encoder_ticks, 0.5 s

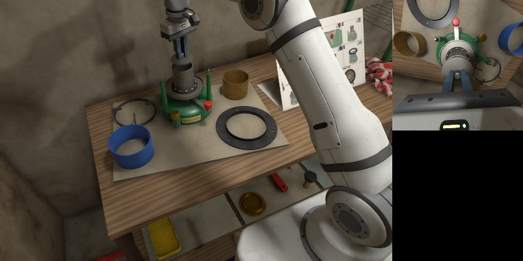R joints -9 44 61 0 75 -10, 726 105 250, 1 0 -100, -33 95 0, 15. Torso joints 478. Base. Camera -30 349 697, 65 -24 -72, -39 -92 -5
1946,2545,2742,2049,2898,1932,15,478,0,0,2048

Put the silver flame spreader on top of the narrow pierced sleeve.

1946,2551,2757,2049,2877,1932,0,478,0,0,2048
